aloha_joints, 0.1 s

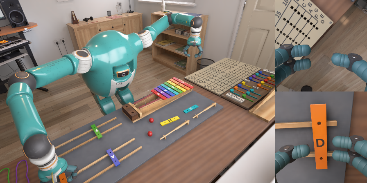R joints 99 95 -89 73 -73 72 -87, 511 -566 38, 0 0 -100, -9 -100 0, 31, tips 0 -25 130, 12 24 131, -12 24 130. L joints 125 128 -89 122 -74 92 -127, 339 469 173, 0 0 -100, -84 -53 0, 28, tips 0 23 129, 12 -22 130, -12 -22 130. Torso joints 356. Base. Camera 956 -511 662, -66 49 -57, 64 77 -7
[2.180, 2.240, -1.561, 2.131, -1.295, 1.610, -2.220, 0.22, 0.000, 0.023, 0.129, 0.012, -0.022, 0.130, -0.012, -0.022, 0.130, 1.726, 1.665, -1.545, 1.273, -1.270, 1.264, -1.518, 0.25, 0.000, -0.025, 0.130, 0.012, 0.024, 0.131, -0.012, 0.024, 0.130, 0.356, 0.000, 0.000, 0.000]

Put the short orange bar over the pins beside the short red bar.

[2.180, 2.240, -1.561, 2.131, -1.295, 1.610, -2.220, 0.22, 0.000, 0.023, 0.129, 0.012, -0.022, 0.130, -0.012, -0.022, 0.130, 1.704, 1.655, -1.549, 1.273, -1.267, 1.237, -1.513, 0.25, 0.000, -0.025, 0.130, 0.012, 0.024, 0.131, -0.012, 0.024, 0.130, 0.356, 0.000, 0.000, 0.000]
